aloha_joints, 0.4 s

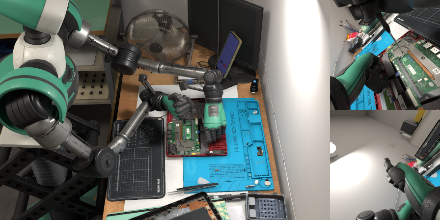R joints 34 1 -64 81 91 103 -1, 518 -19 219, 93 -3 37, -9 -99 14, 0, tips 54 100 77, 23 46 56, 5 45 53, -13 42 46, -29 40 43. L joints 53 4 -34 57 60 -81 -68, 555 -10 10, 0 1 -100, 6 100 1, 1, tips 18 -35 106, 18 -59 108, 6 -43 74, -10 -40 66, -22 -39 60. Torso joints 225. Base. Camera 439 -1183 1246, -2 73 -68, 100 -3 -6
[0.933, 0.066, -0.596, 1.000, 1.042, -1.421, -1.193, 0.01, 0.018, -0.035, 0.106, 0.018, -0.059, 0.108, 0.006, -0.043, 0.074, -0.010, -0.040, 0.066, -0.022, -0.039, 0.060, 0.600, 0.021, -1.125, 1.422, 1.581, 1.791, -0.015, 0.00, 0.054, 0.100, 0.077, 0.023, 0.046, 0.056, 0.005, 0.045, 0.053, -0.013, 0.042, 0.046, -0.029, 0.040, 0.043, 0.225, 0.000, 0.000, 0.000]

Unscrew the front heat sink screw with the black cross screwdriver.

[0.935, 0.061, -0.601, 0.981, 1.036, -1.413, -1.199, 0.04, 0.017, -0.035, 0.106, 0.016, -0.065, 0.113, 0.006, -0.043, 0.074, -0.010, -0.040, 0.066, -0.021, -0.039, 0.060, 0.605, 0.009, -1.114, 1.414, 1.574, 1.804, -0.030, 0.00, 0.055, 0.100, 0.077, 0.023, 0.048, 0.055, 0.005, 0.047, 0.052, -0.013, 0.044, 0.046, -0.029, 0.042, 0.043, 0.225, 0.000, 0.000, 0.000]
